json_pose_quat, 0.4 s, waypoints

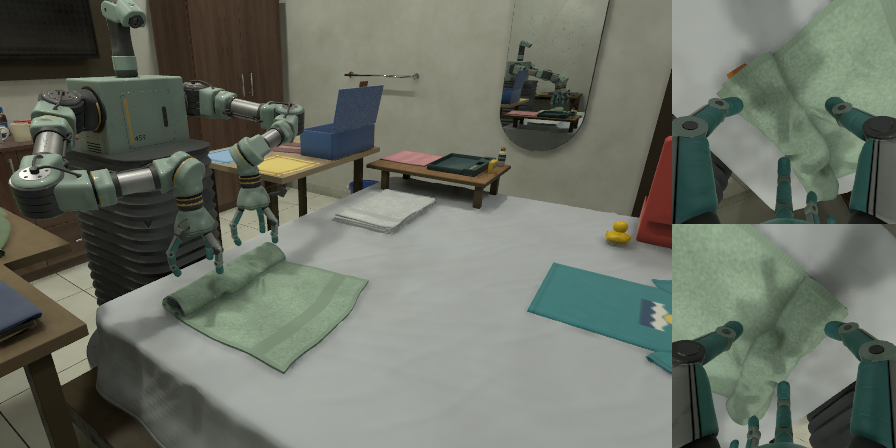R 485 -175 110, 9 0 -100, -100 -3 -9, 102, tips 0 -59 147, 51 29 147, -51 29 147. L 481 34 111, 9 0 -100, 100 3 9, 102, tips 0 59 147, 51 -29 146, -51 -29 147. Base. Camera 1279 -788 597, -50 78 -37, 84 54 0
{"right": {"position": [0.485, -0.175, 0.110], "rotation": [0.031, -0.717, 0.696, -0.030], "gripper": 0.102, "thumb": [0.000, -0.059, 0.147], "index": [0.051, 0.029, 0.147], "middle": [-0.051, 0.029, 0.147]}, "left": {"position": [0.481, 0.034, 0.111], "rotation": [0.030, 0.696, 0.717, 0.031], "gripper": 0.102, "thumb": [0.000, 0.059, 0.147], "index": [0.051, -0.029, 0.146], "middle": [-0.051, -0.029, 0.147]}, "base": [0.000, 0.000, 0.000]}

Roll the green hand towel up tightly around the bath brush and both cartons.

{"right": {"position": [0.447, -0.160, 0.059], "rotation": [0.027, -0.717, 0.696, -0.024], "gripper": 0.142, "thumb": [0.000, -0.080, 0.146], "index": [0.070, 0.040, 0.147], "middle": [-0.070, 0.040, 0.147]}, "left": {"position": [0.445, 0.022, 0.059], "rotation": [0.024, 0.696, 0.717, 0.027], "gripper": 0.142, "thumb": [0.000, 0.082, 0.147], "index": [0.071, -0.041, 0.146], "middle": [-0.071, -0.041, 0.146]}}
